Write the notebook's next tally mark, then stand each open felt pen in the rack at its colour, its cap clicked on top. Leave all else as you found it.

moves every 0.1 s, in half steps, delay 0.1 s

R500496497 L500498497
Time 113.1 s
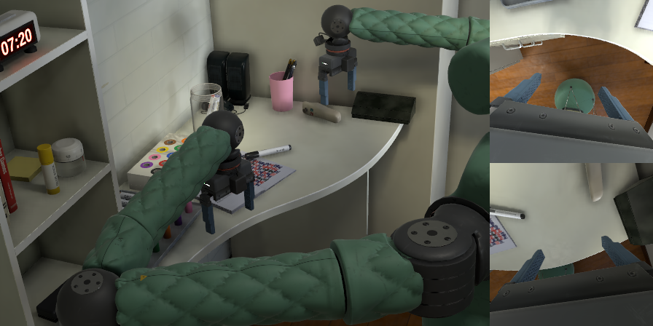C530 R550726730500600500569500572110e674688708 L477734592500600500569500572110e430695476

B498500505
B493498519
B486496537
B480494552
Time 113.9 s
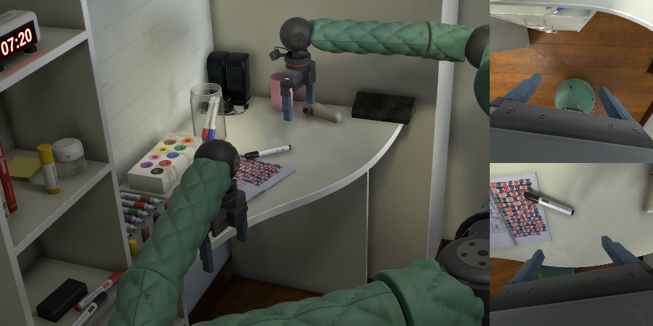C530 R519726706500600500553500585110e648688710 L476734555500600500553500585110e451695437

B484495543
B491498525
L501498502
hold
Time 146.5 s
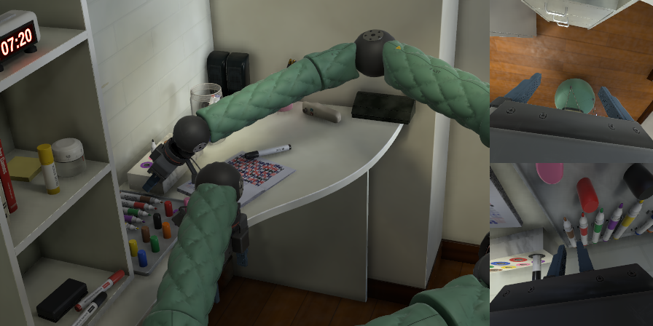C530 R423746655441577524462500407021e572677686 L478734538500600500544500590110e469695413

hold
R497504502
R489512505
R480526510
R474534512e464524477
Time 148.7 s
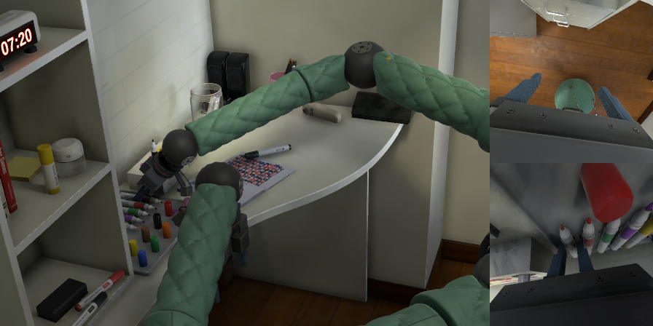C530 R415757658441577524462500407021e565683682 L478734538500600500544500590110e469695413

hold
hold
R503496500
R503486500498502501500
R503472500497504502500
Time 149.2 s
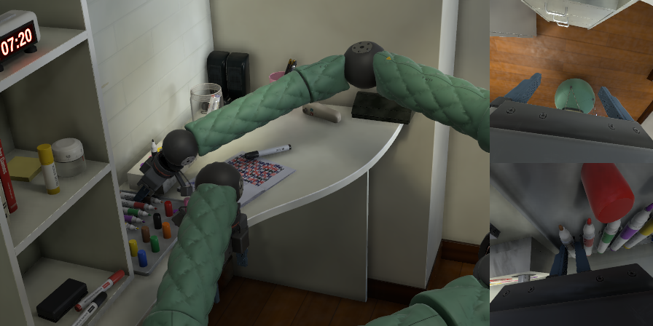C530 R415757658441577524462500407015e565683682 L478734538500600500544500590110e469695413

R503450500489514505500
R501432502478526511500
R504416505463542517500e505496504
R504412509454552521500e506498505
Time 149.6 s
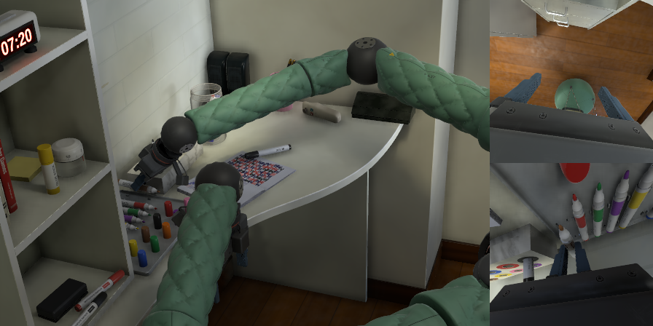C530 R414746658440576524451488414015e567680683 L478734538500600500544500590110e469695413

R507410517449560525500e511502509
R506412523446560524500e511506509
R511416532446560524500
R513418542444560526500
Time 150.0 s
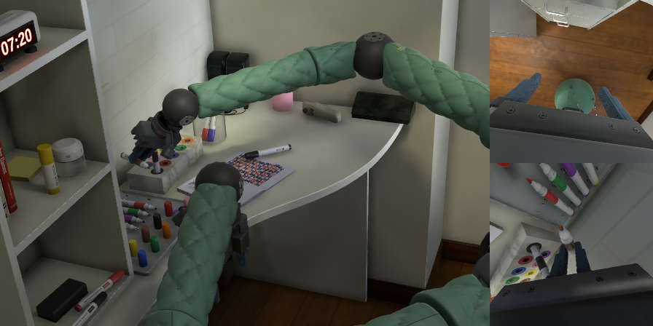C530 R415728662437574522427452452015e571679686 L478734538500600500544500590110e469695413

R518432551446558524500
R519440563443558524500
R520454572442558522500e527522517
R522468578442558522500e523522515
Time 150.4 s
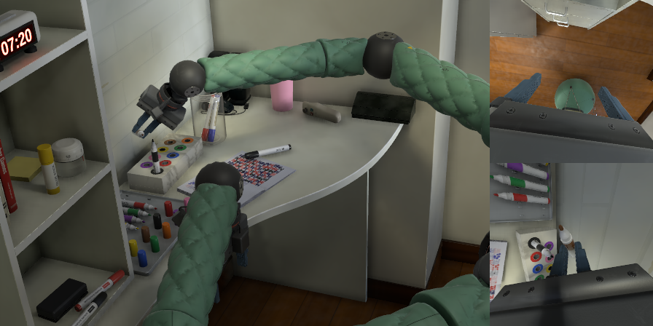C530 R418715673433572520428431507015e578681691 L478734538500600500544500590110e469695413

R524484581444556521500
R527498584442556522500
R525506583442556522500
R527514584439558522500
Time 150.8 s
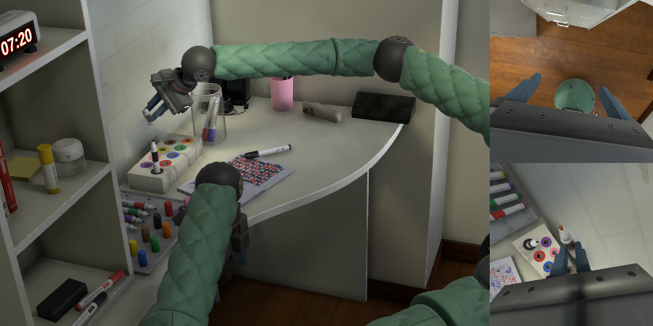C530 R423713690430569519453436560015e586686695 L478734538500600500544500590110e469695413

R525524578439556522500e521544512
R525532578439554522500
R520538569441552521500
R521546566440552519500
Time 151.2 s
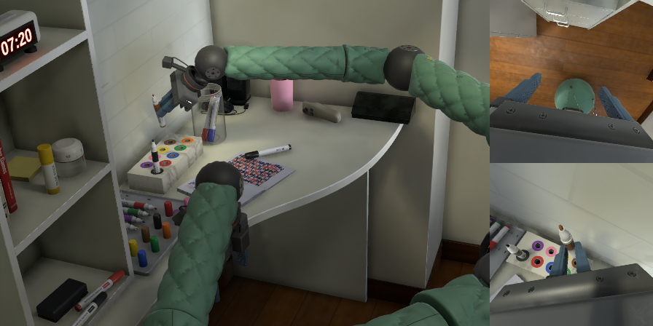C530 R428719707427566517491466594015e593694699 L478734538500600500544500590110e469695413

R514548547450542516500
R512546533462532513500
R506534515480516507500
R504520505492506503500e491512494
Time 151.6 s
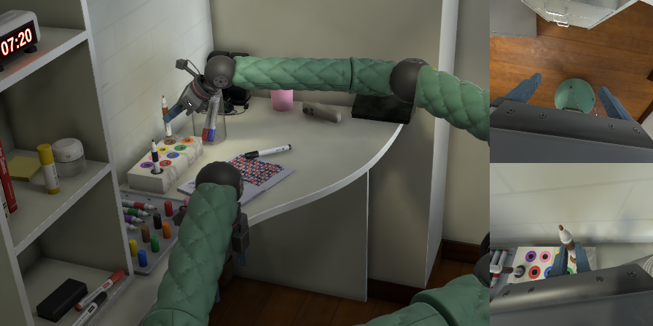C530 R430729716425564516520498598015e598703701 L478734538500600500544500590110e469695413

R502506499498502501500e488504494
hold
hold
hold
